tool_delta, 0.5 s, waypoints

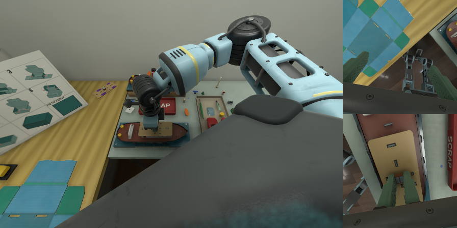R -71 435 242, 0 100 0, 0 0 100, 15. L -407 115 14, 0 100 0, 84 0 54, 110. Base. Head -32 54. Camera 517, 0 81 58, 100 0 0

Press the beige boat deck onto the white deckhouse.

R499500515500500500495 L500500500 B500500500
